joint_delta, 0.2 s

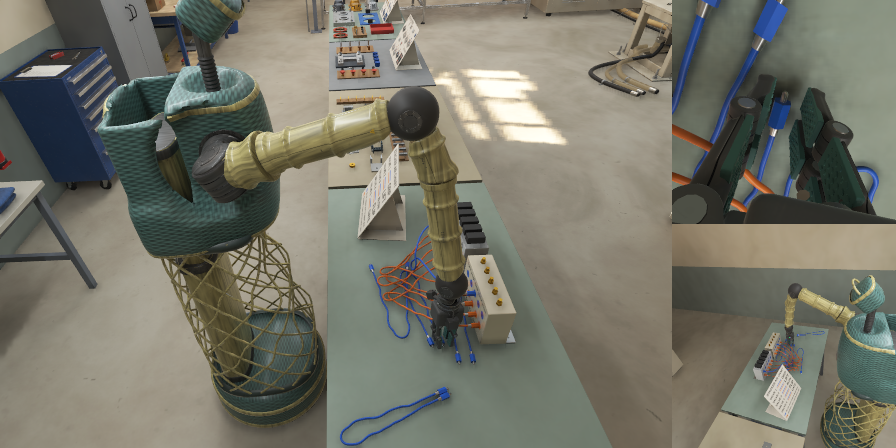R joints 116 14 -15 103 19 -13 47, 652 -475 34, -1 -7 -100, -99 -10 1, 24. Torso joints 834. Base. Camera 307 -1196 1141, 4 76 -65, 99 -10 -5

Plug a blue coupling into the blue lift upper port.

R487501507497503514500500 B500500500
